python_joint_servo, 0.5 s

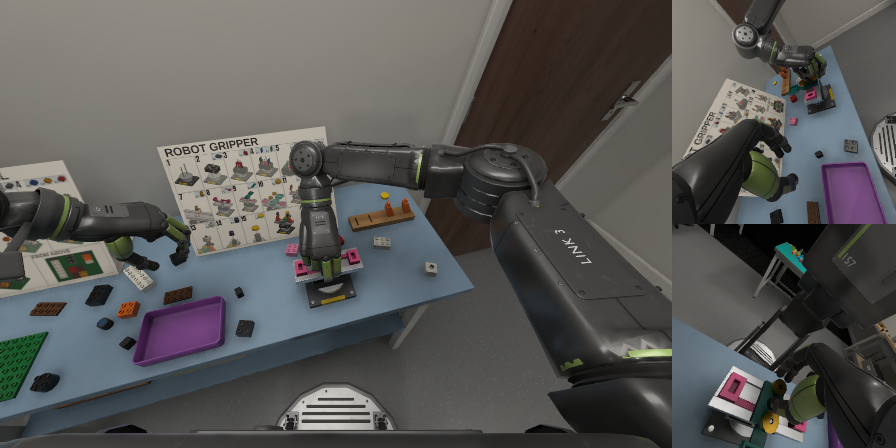R joints 90 4 -99 74 125 -100 -119, 377 17 952, -1 1 -100, -99 -16 1, 29, tips 15 25 124, 23 69 125, 6 69 125, -10 40 66, -22 39 59. L joints 104 96 -94 129 106 -63 -19, 338 307 1037, 1 0 -100, -64 77 0, 31, tips 15 -24 124, 24 -70 126, 6 -70 125, -10 -40 66, -21 -39 59. Torso joints 435. Base. Head 0 49. Camera 101 3 1401, 66 0 -75, 0 -100 0
right.servo_j([1.570, 0.066, -1.724, 1.285, 2.184, -1.744, -2.083])
right.gripper.move(0.029)
right.move_thumb(0.015, 0.025, 0.124)
right.move_index(0.023, 0.069, 0.125)
right.move_middle(0.006, 0.069, 0.125)
right.move_ring(-0.010, 0.040, 0.066)
right.move_little(-0.022, 0.039, 0.059)
left.servo_j([1.814, 1.677, -1.640, 2.254, 1.848, -1.099, -0.327])
left.gripper.move(0.031)
left.move_thumb(0.015, -0.024, 0.124)
left.move_index(0.024, -0.070, 0.126)
left.move_middle(0.006, -0.070, 0.125)
left.move_ring(-0.010, -0.040, 0.066)
left.move_little(-0.021, -0.039, 0.059)
torso.move(0.435)
base.move(0.000, 0.000, 0.000)
head.move(0.000, 0.851)

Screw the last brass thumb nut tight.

right.servo_j([1.570, 0.031, -1.728, 1.262, 2.153, -1.796, -2.162])
right.gripper.move(0.028)
right.move_thumb(0.015, 0.027, 0.124)
right.move_middle(0.007, 0.068, 0.126)
right.move_little(-0.021, 0.039, 0.059)
left.servo_j([1.814, 1.676, -1.640, 2.254, 1.849, -1.098, -0.327])
left.move_thumb(0.015, -0.024, 0.125)
head.move(-0.002, 0.850)
